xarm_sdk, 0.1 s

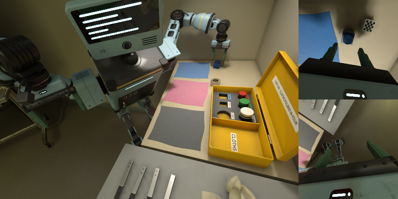R 359 -345 1111, 0 0 -100, 0 -100 0, 110. L 169 650 892, 0 -1 -100, 91 41 0, 64. Base. Camera 808 -224 1397, -72 30 -63, 50 85 -16
right.set_servo_cartesian([358.8, -345.4, 1111.2, -180.0, -0.1, 0.0])
right.set_gripper_position(850)
left.set_servo_cartesian([168.6, 650.0, 892.2, -179.9, 0.5, 113.9])
left.set_gripper_position(493)
base.move(0.0, 0.0, 0.0)

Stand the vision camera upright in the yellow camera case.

right.set_servo_cartesian([359.1, -345.4, 1110.8, -180.0, 0.0, 0.0])
left.set_servo_cartesian([158.2, 659.4, 886.6, -180.1, 0.3, 115.6])
